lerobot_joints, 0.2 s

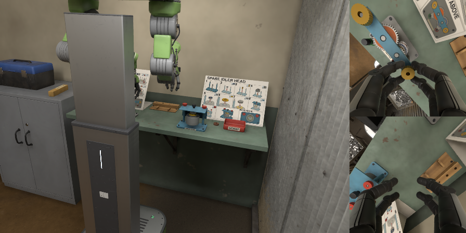R joints -10 -8 59 65 112 157 79, 494 -122 203, 0 0 -100, 72 69 0, 39, tips 18 -28 146, 18 28 146, -18 27 146, -18 -27 146. L joints -13 -36 71 71 130 134 -74, 401 123 140, 0 0 -100, 80 -60 0, 12, tips 18 14 147, 18 -14 147, -18 -14 146, -18 14 146. Torso joints 832. Base. Camera -987 -561 626, 89 25 -37, 28 -96 4
{"right_j1.pos": -10.4, "right_j2.pos": -8.0, "right_j3.pos": 59.0, "right_j4.pos": 65.1, "right_j5.pos": 111.9, "right_j6.pos": 157.1, "right_j7.pos": 78.7, "right_grip.pos": 31, "right_thumb_x.pos": 18.3, "right_thumb_y.pos": -27.8, "right_thumb_z.pos": 146.3, "right_index_x.pos": 18.4, "right_index_y.pos": 27.6, "right_index_z.pos": 146.1, "right_middle_x.pos": -18.4, "right_middle_y.pos": 27.0, "right_middle_z.pos": 146.5, "right_ring_x.pos": -18.4, "right_ring_y.pos": -27.3, "right_ring_z.pos": 146.4, "left_j1.pos": -13.2, "left_j2.pos": -36.3, "left_j3.pos": 70.7, "left_j4.pos": 71.3, "left_j5.pos": 130.0, "left_j6.pos": 134.2, "left_j7.pos": -73.8, "left_grip.pos": 10, "left_thumb_x.pos": 18.3, "left_thumb_y.pos": 14.2, "left_thumb_z.pos": 146.5, "left_index_x.pos": 18.4, "left_index_y.pos": -13.9, "left_index_z.pos": 146.6, "left_middle_x.pos": -18.4, "left_middle_y.pos": -13.7, "left_middle_z.pos": 146.2, "left_ring_x.pos": -18.4, "left_ring_y.pos": 14.1, "left_ring_z.pos": 146.2, "t1.pos": 831.8, "forward.pos": 0.0, "left.pos": 0.0, "turn_left.pos": 0.0}

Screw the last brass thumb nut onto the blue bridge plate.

{"right_j1.pos": -10.4, "right_j2.pos": -8.1, "right_j3.pos": 59.1, "right_j4.pos": 65.2, "right_j5.pos": 111.9, "right_j6.pos": 157.1, "right_j7.pos": 78.7, "right_grip.pos": 31, "right_thumb_x.pos": 18.2, "right_thumb_y.pos": -27.3, "right_thumb_z.pos": 146.3, "right_index_x.pos": 18.4, "right_index_y.pos": 27.2, "right_index_z.pos": 146.1, "right_middle_x.pos": -18.4, "right_middle_y.pos": 26.6, "right_middle_z.pos": 145.9, "right_ring_x.pos": -18.4, "right_ring_y.pos": -26.6, "right_ring_z.pos": 146.4, "left_j1.pos": -13.2, "left_j2.pos": -36.4, "left_j3.pos": 70.7, "left_j4.pos": 71.5, "left_j5.pos": 130.0, "left_j6.pos": 134.2, "left_j7.pos": -73.6, "left_grip.pos": 12, "left_thumb_x.pos": 17.9, "left_thumb_y.pos": 15.9, "left_thumb_z.pos": 147.2, "left_index_x.pos": 18.4, "left_index_y.pos": -14.9, "left_index_z.pos": 146.6, "left_middle_x.pos": -18.4, "left_middle_y.pos": -15.7, "left_middle_z.pos": 147.2, "left_ring_x.pos": -18.4, "left_ring_y.pos": 15.1, "left_ring_z.pos": 147.2, "t1.pos": 831.8, "forward.pos": 0.0, "left.pos": 0.0, "turn_left.pos": 0.0}
